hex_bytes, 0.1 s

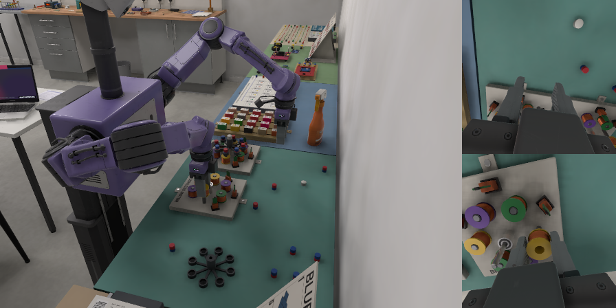R -94 657 844, 0 100 0, -27 0 -96, 35. L 178 586 1054, 0 100 0, -27 0 -96, 44. Base. Camera 732, 0 53 85, 100 1 0

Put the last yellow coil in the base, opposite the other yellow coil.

7FF803814800800800C23800800800800800800888800800800
